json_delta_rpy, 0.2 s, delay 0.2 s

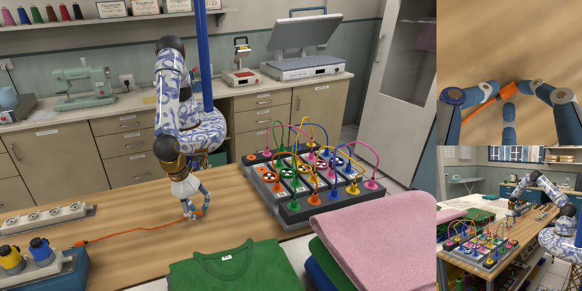R 561 -54 27, 0 24 -97, 87 48 12, 30, tips 0 -23 147, 19 11 147, -20 11 147. Base. Camera 1201 -126 612, -85 21 -48, 28 96 -7

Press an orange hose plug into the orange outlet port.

{"arm": {"position": {"x": -1.0, "y": -0.3, "z": -3.1}, "grip": 0.17, "thumb": {"thumb_x": 0.0, "thumb_y": 4.8, "thumb_z": -0.2}, "index": {"index_x": -0.7, "index_y": -0.1, "index_z": -0.2}, "middle": {"middle_x": 3.7, "middle_y": -2.8, "middle_z": -0.2}}}
